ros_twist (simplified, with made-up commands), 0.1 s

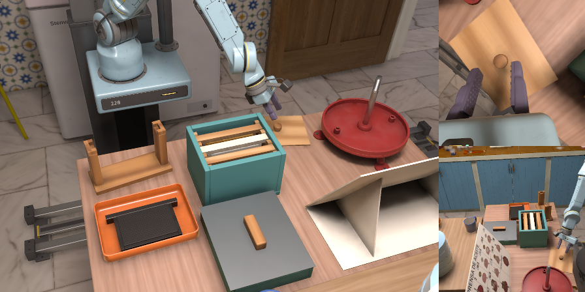R 503 369 78, 35 42 -84, 78 -63 1, 41. Base. Camera 1419 -116 878, -70 25 -67, 31 95 2

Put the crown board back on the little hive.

twist: {linear: {x: -0.009, y: 0.004, z: -0.014}, angular: {x: 0.01, y: 0.00, z: -0.06}}
gripper: {position: 0.041}
cmd_vel: {linear: {x: 0.000, y: 0.000}, angular: {z: 0.00}}
